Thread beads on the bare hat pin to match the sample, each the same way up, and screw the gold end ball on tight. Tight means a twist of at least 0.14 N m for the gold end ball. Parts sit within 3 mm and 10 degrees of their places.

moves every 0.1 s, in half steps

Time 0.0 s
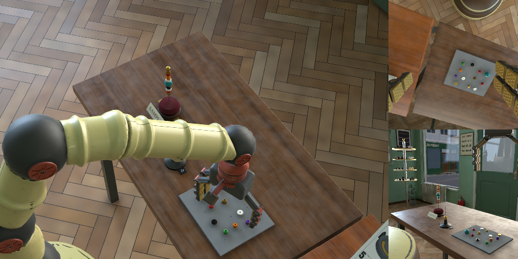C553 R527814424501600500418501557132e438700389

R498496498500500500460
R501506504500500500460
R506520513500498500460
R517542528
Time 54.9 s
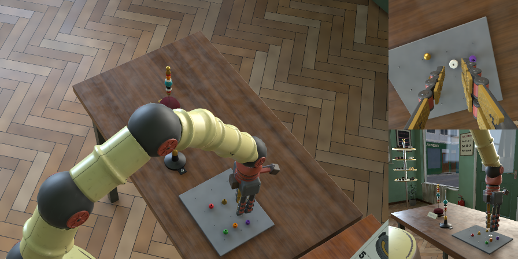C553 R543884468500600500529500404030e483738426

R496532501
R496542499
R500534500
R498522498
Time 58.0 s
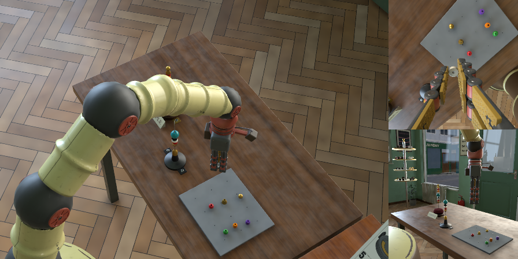C553 R523852486501600500479500402016e463721425

R430432565500534502500
R426440568500534502500
R425446570500534502500
R423454572500534500500
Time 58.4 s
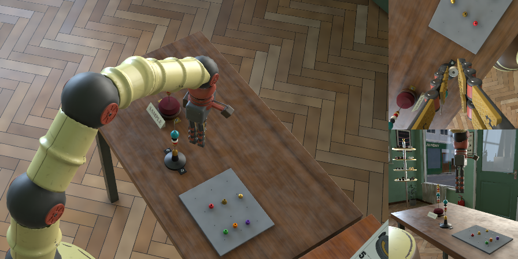C553 R507840500501600500456500410016e454717427

R421464571500536500500
R428474565500536502500
R439484555500534502500
R458492538500534502500
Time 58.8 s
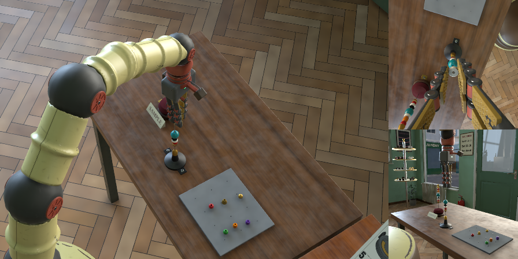C553 R493836514501600499434500424016e447716432

R474496523502532502500
R489496508502520502500
hold
hold
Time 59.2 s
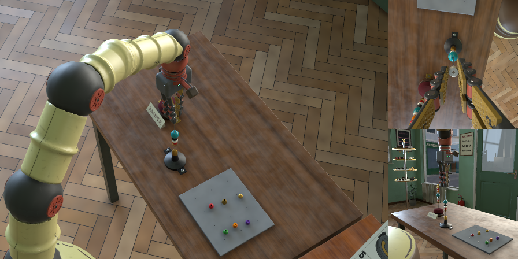C553 R491836516500600500426500433016e446717434

hold
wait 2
R501498496
R503498493
hold
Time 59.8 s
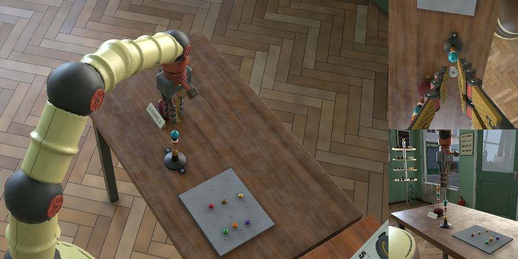C553 R491836516500600500426500433016e446717434

hold
hold
R499506496
R499516496
R499520496
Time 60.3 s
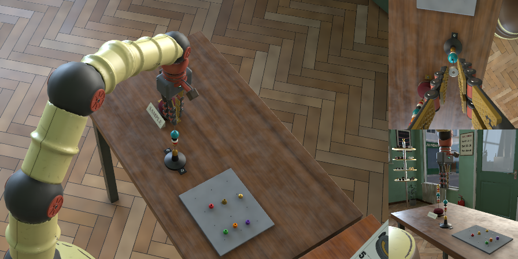C553 R491838515500600500426500433016e446717434

R502514498
R502510498
R502510498
R499520496
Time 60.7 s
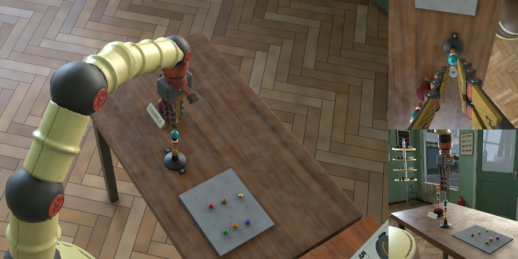C553 R491842515500600500426500433016e447719435

R499534496
R499548496
R502554498
R502542498
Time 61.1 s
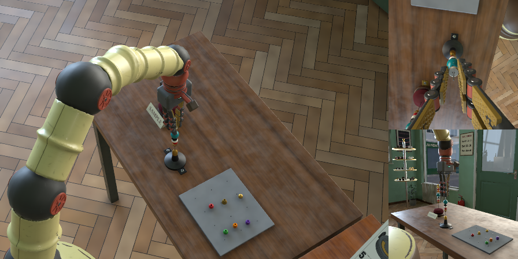C553 R491851515500600500426500433016e449722439

R502522498502500500516
R499506496
hold
hold
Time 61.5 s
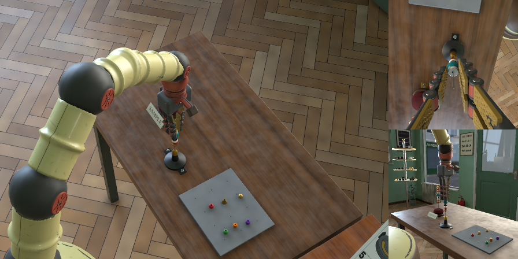C553 R491855515500600500426500433023e450723440

hold
hold
hold
hold
R511496484
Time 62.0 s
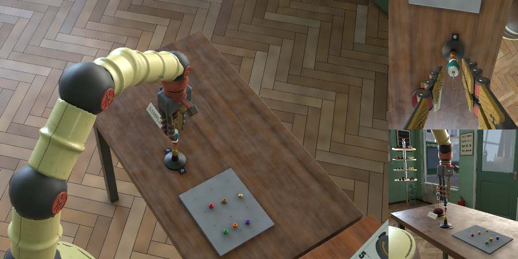C553 R491855515500600500426500433032e450723440

R525498469
R542506448500502500500
R553514432500502500491
R560522423500502500500
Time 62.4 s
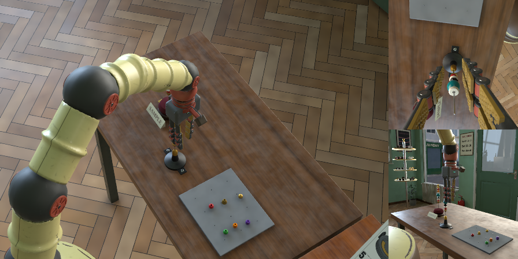C553 R499857506500600500425500433032e453723436

R561526420
R561532418
R561534420500502498500
R559536421
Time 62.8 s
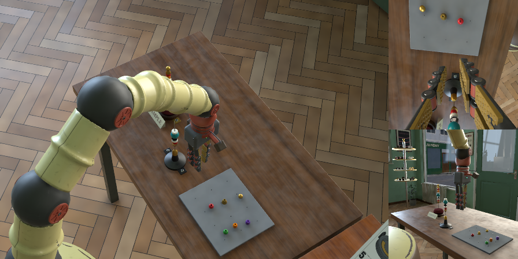C553 R512864490500600501425500434023e461724430

R559538419
R559538421498502498500
R560540423
R558542423500502498500
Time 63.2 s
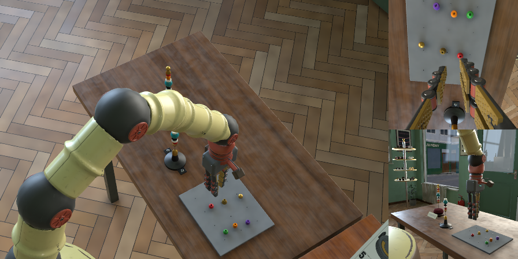C553 R525872474500600500424500435023e470727425

R556542423
R551538430500502498500
R542534440
R529524456
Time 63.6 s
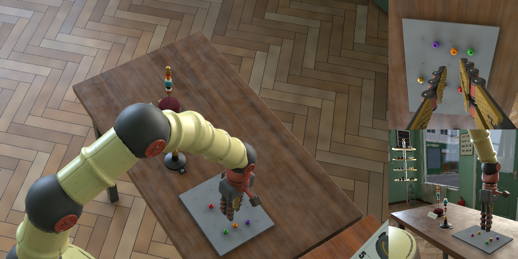C553 R536881459500600500423500436023e479732421

R518514473500502498500
R508504488
hold
hold
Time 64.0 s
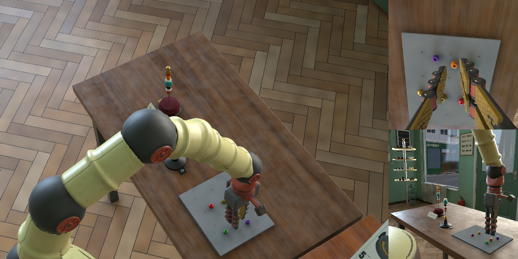C553 R539884456500600500423500436023e481734419

hold
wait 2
R496496501
R494496501
hold
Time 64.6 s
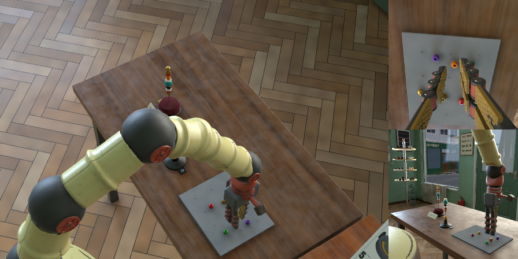C553 R539884456500600500423500436023e481734419

hold
hold
R498514498
R496532499
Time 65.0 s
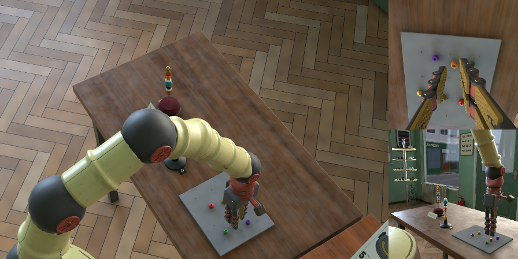C553 R538886456500600500423500436023e481734420

R496542499
R498534500500500500500
R496524499
R498512498
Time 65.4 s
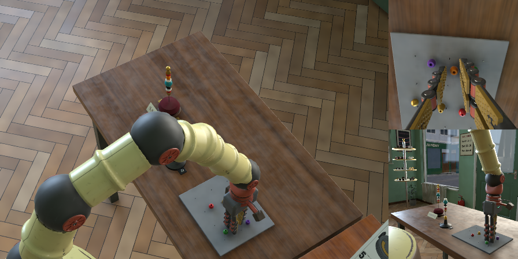C553 R538893456500600500423500436023e485739422

hold
R498498498
R496496499500500500477
hold
R498496500
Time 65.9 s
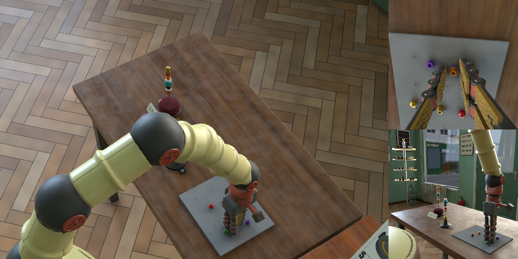C553 R538893456500600500423500436023e485740422

hold
hold
hold
hold
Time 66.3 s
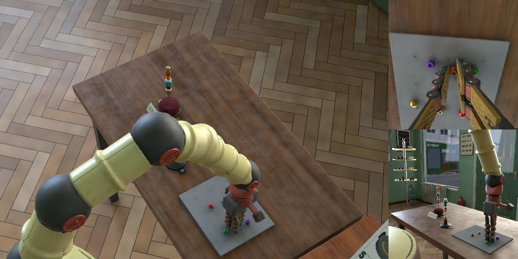C553 R538893456500600500423500436013e485740422

hold
hold
hold
hold
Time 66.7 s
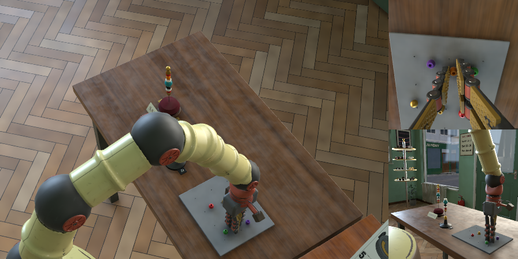C553 R538893456500600500423500436012e485740422

hold
R496480501
R494460503
R490432510
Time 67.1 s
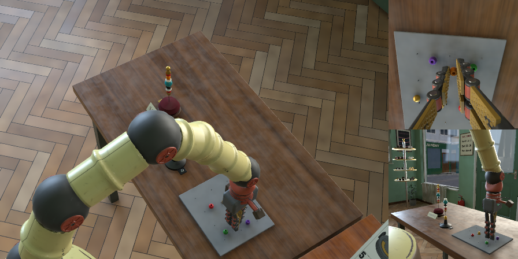C553 R538888457500600500423500436012e483737421

R481416520
R473406533500498500500
R464408541
R460412548
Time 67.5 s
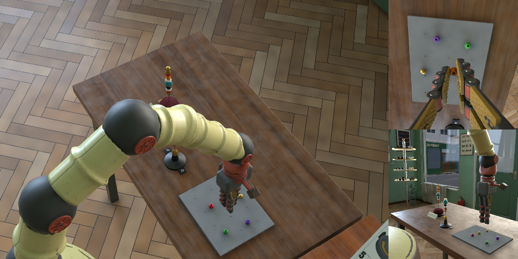C553 R532870463501600500423501436012e473727420

R457416554
R451420559500498502500
R448426562
R447430566
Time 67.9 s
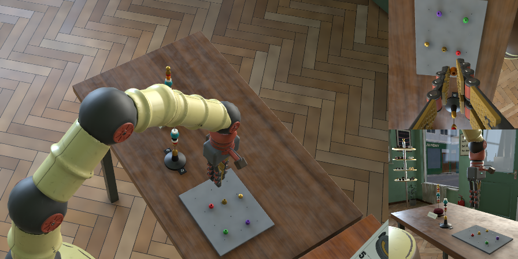C553 R522854476501600500424501435012e462719420

R445436568
R443442571500498502500
R442446573
R440452575
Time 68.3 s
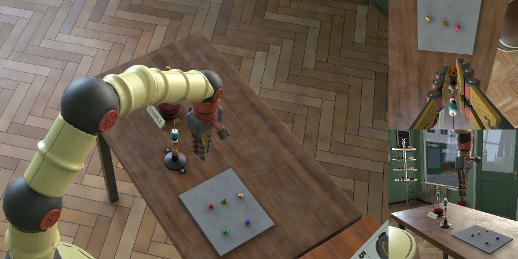C553 R510843491500600500424500434012e454716423

R438456578500498500500
R436466578
R438472578
R443480571
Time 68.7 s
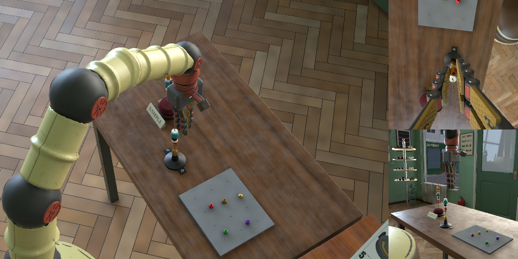C553 R497836508501600499425500434012e448715429

R451486559502498502500
R466492540
R480496524
hold
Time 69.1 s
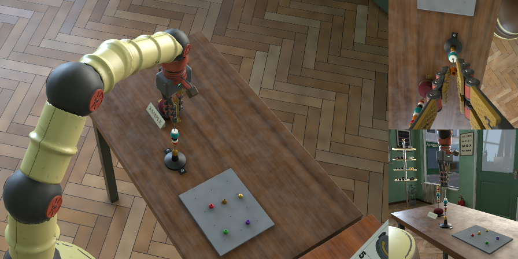C553 R490836516500600500426500433012e446717433

R498496500
hold
hold
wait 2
R503498495
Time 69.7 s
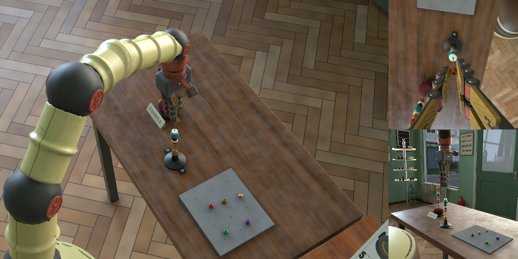C553 R490836516500600500426500433012e446717434

hold
hold
R501496496
hold
hold
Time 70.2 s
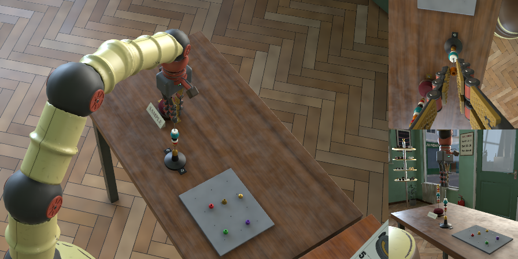C553 R491836516500600500426500433012e446717433

R501508496
R501516496
R499518496
R500512498
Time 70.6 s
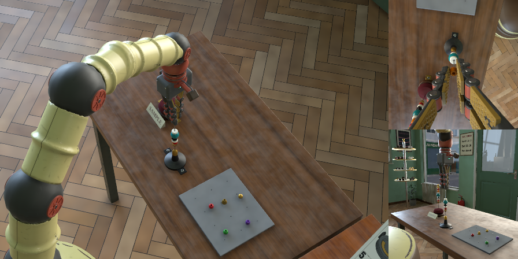C553 R491839516500600500426500433012e446718434

R499512496
R501512496
R501520496
R502530498
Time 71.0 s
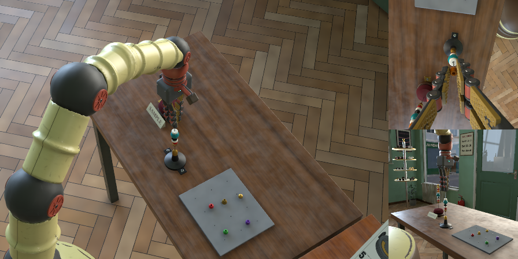C553 R491843516500600500426500433012e447719436

R502542498
R502546498
R502534498
R502520498500500500516
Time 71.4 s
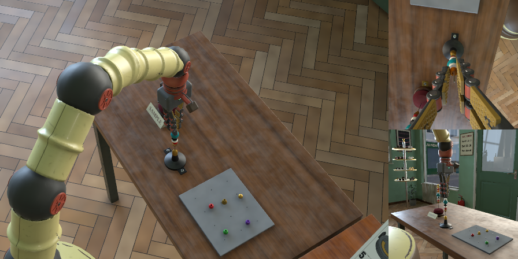C553 R491852516500600500426500433012e449723439

R502506498
Re506498511
hold
R499496496
